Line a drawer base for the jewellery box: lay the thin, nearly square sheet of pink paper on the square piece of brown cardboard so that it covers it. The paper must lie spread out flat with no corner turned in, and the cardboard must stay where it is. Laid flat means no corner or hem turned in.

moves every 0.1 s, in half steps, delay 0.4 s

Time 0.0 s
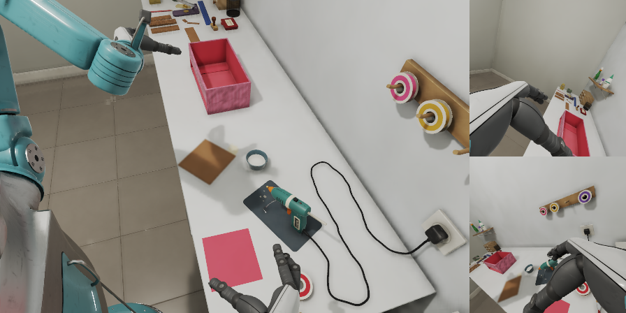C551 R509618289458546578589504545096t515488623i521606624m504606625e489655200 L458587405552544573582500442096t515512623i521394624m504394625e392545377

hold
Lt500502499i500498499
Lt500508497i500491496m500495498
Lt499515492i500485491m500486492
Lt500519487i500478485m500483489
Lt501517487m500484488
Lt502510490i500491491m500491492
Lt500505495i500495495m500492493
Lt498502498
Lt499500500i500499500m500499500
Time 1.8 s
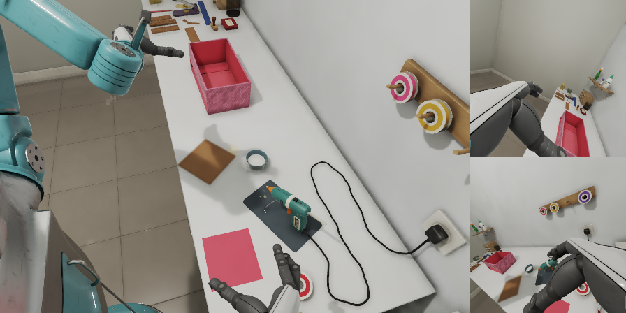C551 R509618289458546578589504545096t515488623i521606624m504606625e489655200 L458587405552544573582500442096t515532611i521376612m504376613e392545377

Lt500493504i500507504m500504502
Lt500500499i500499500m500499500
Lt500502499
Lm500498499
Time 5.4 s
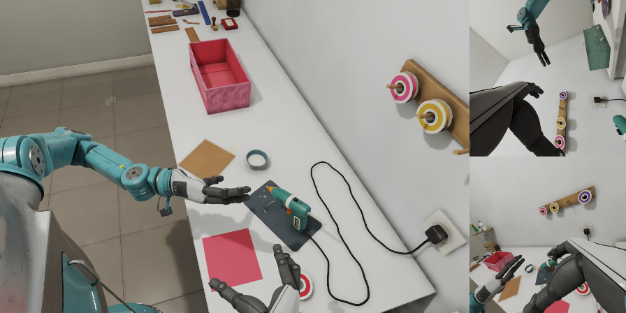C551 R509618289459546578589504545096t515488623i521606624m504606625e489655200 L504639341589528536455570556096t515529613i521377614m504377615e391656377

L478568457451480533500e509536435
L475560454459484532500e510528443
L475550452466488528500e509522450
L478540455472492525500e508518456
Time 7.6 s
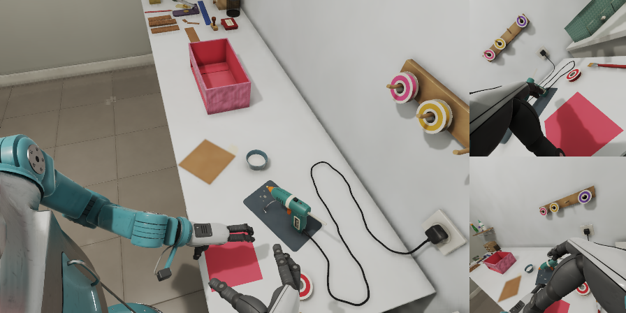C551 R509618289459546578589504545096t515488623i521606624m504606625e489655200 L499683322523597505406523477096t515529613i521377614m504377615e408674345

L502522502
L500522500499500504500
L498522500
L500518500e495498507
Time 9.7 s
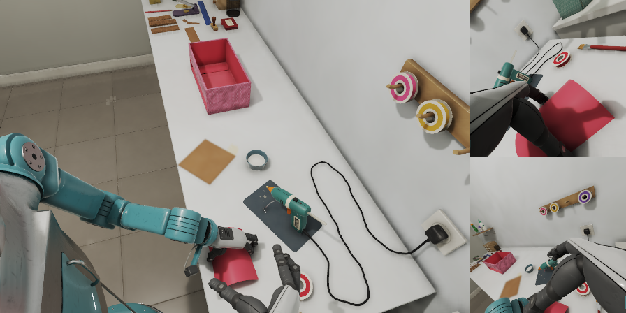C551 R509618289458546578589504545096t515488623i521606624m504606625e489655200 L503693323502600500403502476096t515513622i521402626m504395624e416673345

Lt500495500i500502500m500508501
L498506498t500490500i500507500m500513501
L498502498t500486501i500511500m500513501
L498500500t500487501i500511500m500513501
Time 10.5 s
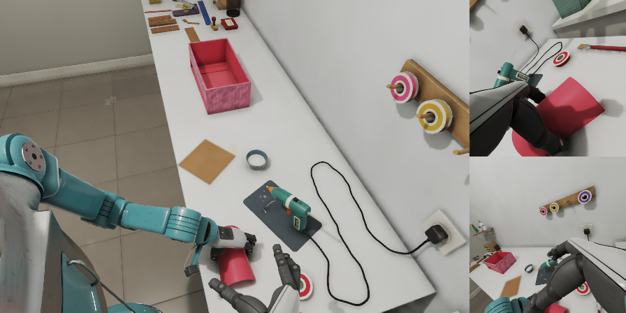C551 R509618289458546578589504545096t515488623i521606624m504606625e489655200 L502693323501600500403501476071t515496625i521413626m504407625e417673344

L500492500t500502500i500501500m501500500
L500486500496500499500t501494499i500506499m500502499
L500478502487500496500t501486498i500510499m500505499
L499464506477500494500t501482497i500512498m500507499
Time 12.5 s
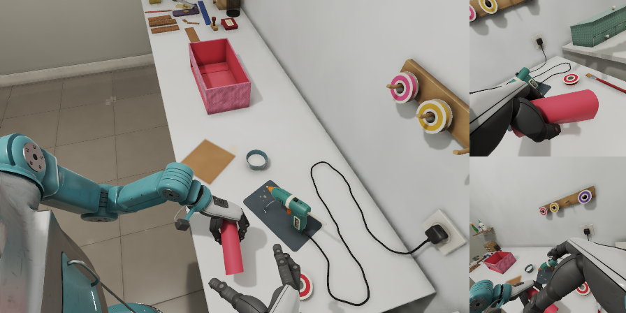C551 R509618289458546578589504545096t515488623i521606624m504606625e489655200 L501677328508594466403500478027t515475624i521433626m504432625e413672350

L478486595500526500500
L477486598500526500500
L479490597500526502500
L479492597500526502500e498466547
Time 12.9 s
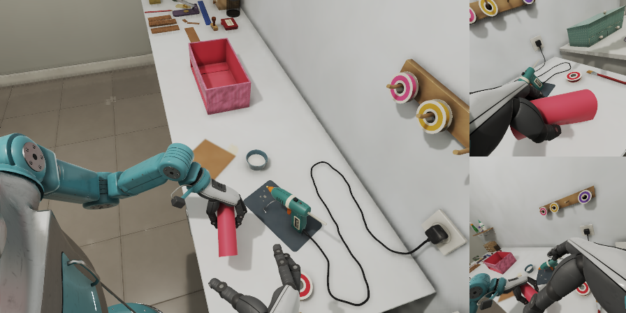C551 R509618289459546578589504545096t515488623i521606624m504606625e489655200 L498674340503594466400501492032t515477624i521429626m504429625e410667362

L477494598500526500500e501466542
L477496598500528500500e505462542
L477498598502528500500e513458540
L479500597502528500500
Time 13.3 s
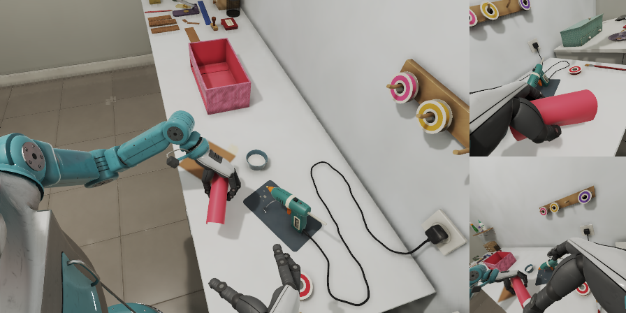C551 R509618289459546578589504545096t515488623i521606624m504606625e489655200 L493672361496594466401500511033t515477624i521429626m504429625e408659374

L478504595502528500500
L480508591500530502500
L482510580500528502500
L487510565502524500500
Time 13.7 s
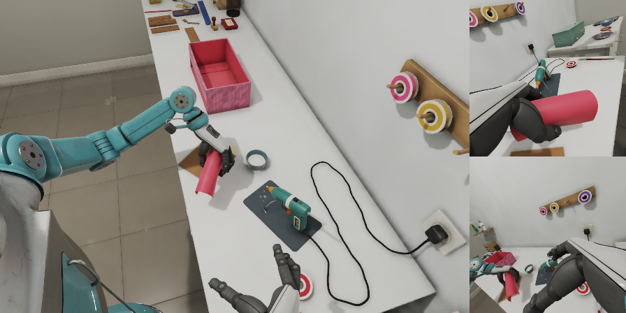C551 R509618289459546578589504545096t515488623i521606624m504606625e489655200 L488671382490594467405500531033t515477624i521429626m504429625e410651383

L488510549502520500500
L491510532502514502500
L495506519502508502500
hold
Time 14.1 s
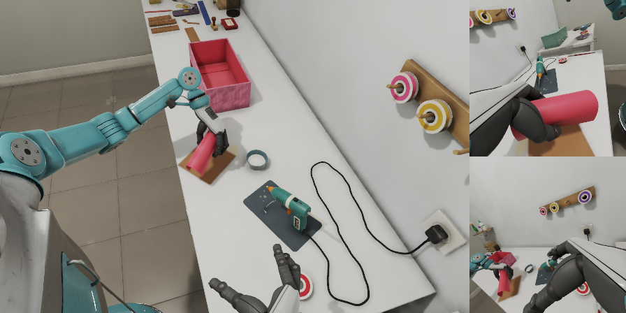C551 R509618289459546578589504545096t515488623i521606624m504606625e489655200 L483672400483594470413500550033t515477624i521429626m504429625e418641389

hold
hold
L502512500502500498500
L502524500504502497500
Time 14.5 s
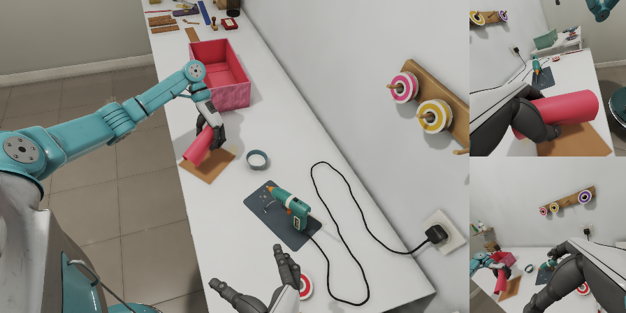C551 R509618289459546578589504545096t515488623i521606624m504606625e489655200 L482674407480594472418500557033t515477624i521429626m504429625e422637390

L502534500504502497500
L502536498504500497500
L500536498504500497500
L500534500505500495500
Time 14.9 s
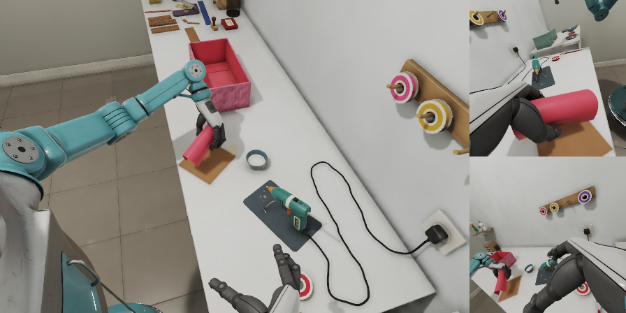C551 R509618289459546578589504545096t515488623i521606624m504606625e489655200 L482676407481594473418500557033t515477624i521429626m504429625e421638390

L500534500514500489500
L497534496523500484500
L495528495527500481500
L495522495527500481500
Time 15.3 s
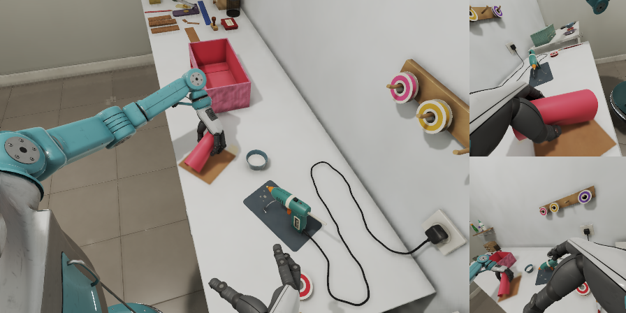C551 R509618289459546578589504545096t515488623i521606624m504606625e489655200 L482683407483595476419500558033t515477624i521429626m504429625e420641388

L497514496520500484500
L500508498512500490500t500503500i500498500m500497500
L500504500t500508500i500492500m500492500
Lt500513500i500487500m500487500
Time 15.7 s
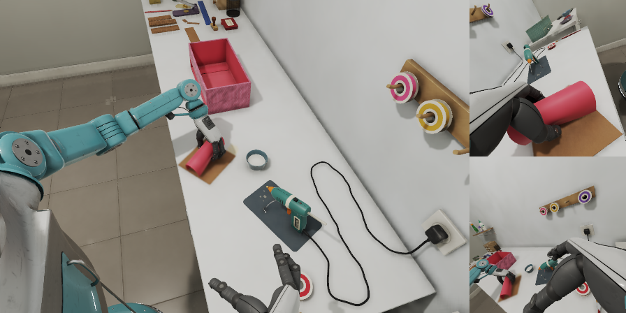C551 R509618289458546578589504545096t515488623i521606624m504606625e489655200 L482690407494599492419500558033t515477624i521429626m504429625e409647386

Lt500517500i500483500m500484500
Lt500518500i500482500m500482500
Lt500516500i500485500m500485500
hold
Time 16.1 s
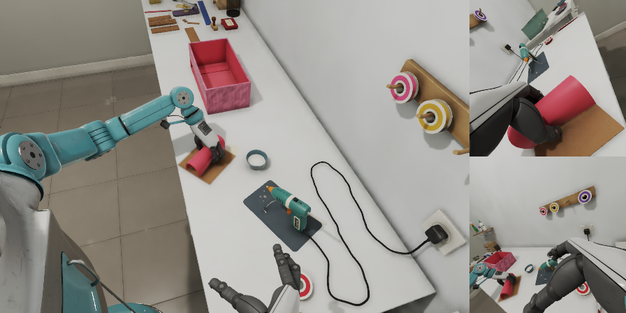C551 R509618289458546578589504545096t515488623i521606624m504606625e489655200 L482691407500600500418500558042t515482624i521424626m504424625e406649385

hold
Lt500503500i500498500m500497500
L500502500t501506499i500494499m500493500
L500504500t501503500i500497500m500497500
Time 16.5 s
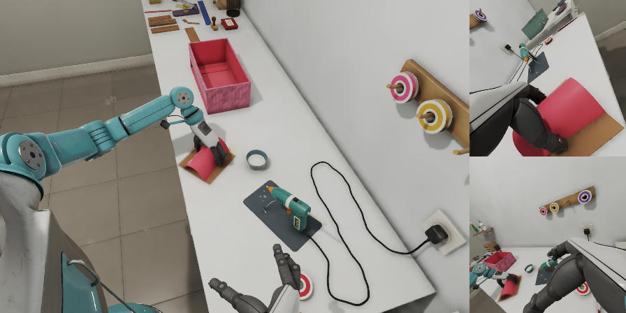C551 R509618289458546578589504545096t515488623i521606624m504606625e489655200 L482691407500600500419500558084t515502625i521403626m504404625e406649385

L500504500t500506498i500494498m500493499
L500504500t500501500i500499500m500498500
L500504500t500506497i500494497m500493498
L500506500t500502499i500499500m500498500
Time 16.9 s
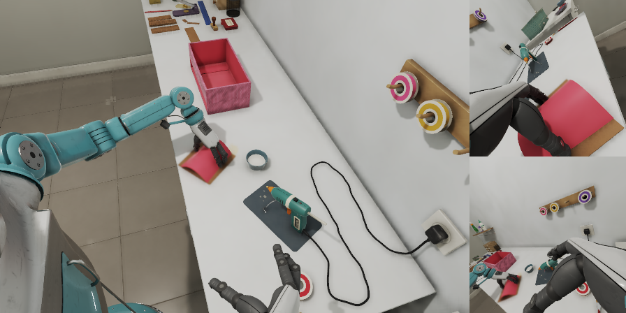C551 R509618289458546578589504545096t515488623i521606624m504606625e489655200 L482692407500600500419500558096t515509624i521397625m504397625e406649385

L500506500t500506497i500494497m500493497
L500506500t500502499i500498499m500498499
Lt500506497i500493496m500492496
L500504498t500510495i500489493m500488492
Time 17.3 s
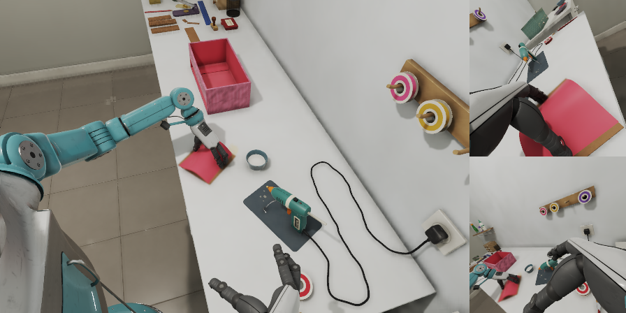C551 R509618289459546578589504545096t515488623i521606624m504606625e489655200 L482693407500600500419500558096t515515622i521393623m504392624e406649384

Lt500510493i500490493m500486490
Lt502507495m500493495
Lt500503497m500499500
Lm500502502
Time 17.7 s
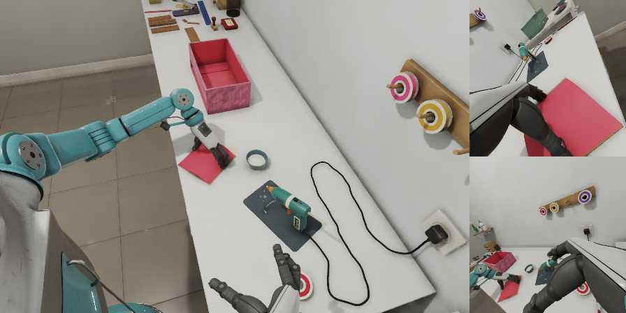C551 R509618289458546578589504545096t515488623i521606624m504606625e489655200 L482693407500600500419500558096t515520619i521386620m504384620e406649384

hold
hold
L500486500t500502499i500498499m500499499
L500470502
L498450502500500498500t500502499i500498499
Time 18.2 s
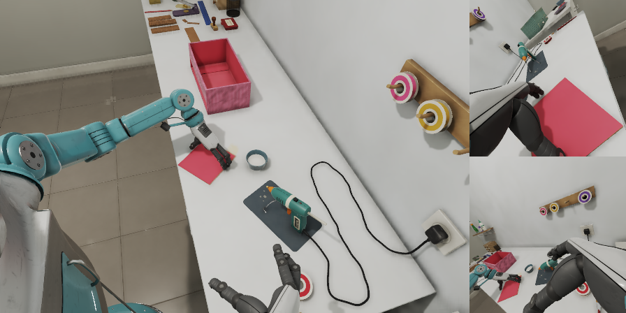C551 R509618289459546578589504545096t515488623i521606624m504606625e489655200 L482693406500600500419500558096t515527614i521380615m504378616e406649384

L496434503497500496500i500499499m500499499
L494414503495500495500
L493398505495500493500
L489398508495500493500
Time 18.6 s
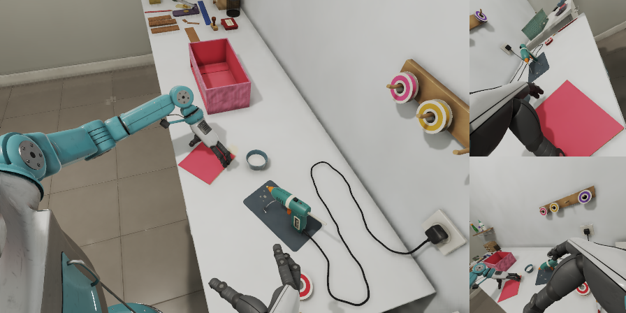C551 R509618289458546578589504545096t515488623i521606624m504606625e489655200 L482688407501600500418501558096t515529613i521378614m504378615e405648386

L489410508495500495500
L491428506495500497500
L492448503497500496500
L494472503
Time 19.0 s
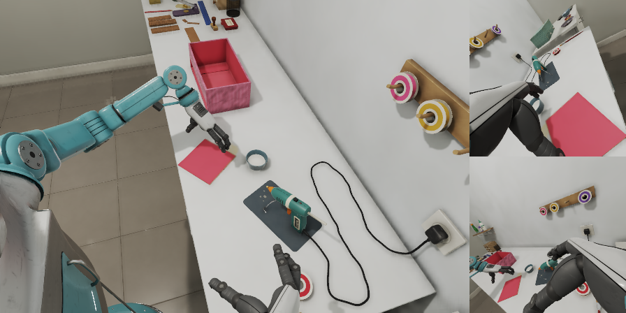C551 R509618289458546578589504545096t515488623i521606624m504606625e489655200 L480668408505600497419506558096t515529613i521378613m504377614e404642390

hold
hold
hold
L500500500
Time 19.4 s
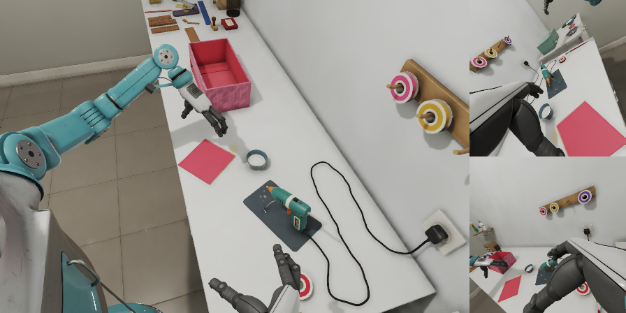C551 R509618289458546578589504545096t515488623i521606624m504606625e489655200 L479656409508600495419509558096t515529613i521378613m504377614e404638392

hold
hold
hold
hold
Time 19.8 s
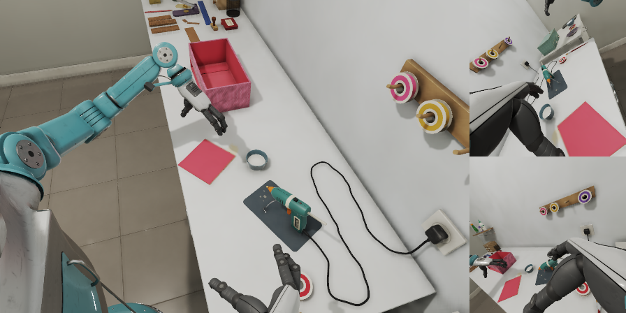C551 R509618289458546578589504545096t515488623i521606624m504606625e489655200 L479656409508600495419509558096t515529613i521378613m504377614e404638392

hold
hold
hold
hold
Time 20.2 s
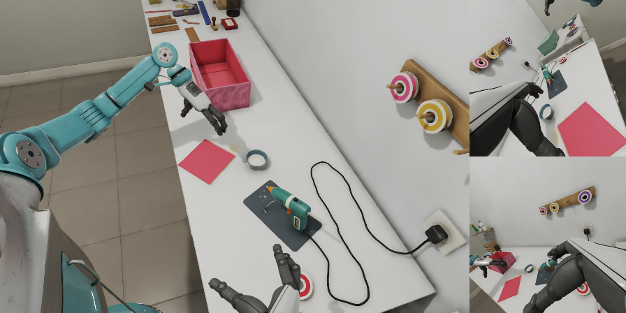C551 R509618289459546578589504545096t515488623i521606624m504606625e489655200 L479656409508600495419509558096t515529613i521378613m504377614e404638392

done
